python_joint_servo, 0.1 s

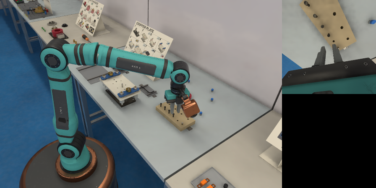R joints 26 0 102 0 79 72, 590 -263 942, -1 1 -100, 99 -15 -1, 22. Base. Camera 110 -1021 1700, 29 75 -59, 93 -37 -1
arm.servo_j([0.462, -0.003, 1.777, 0.004, 1.372, 1.259])
arm.gripper.move(0.022)
base.move(0.000, 0.000, 0.000)

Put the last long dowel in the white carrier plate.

arm.servo_j([0.500, 0.063, 1.745, -0.001, 1.333, 1.223])
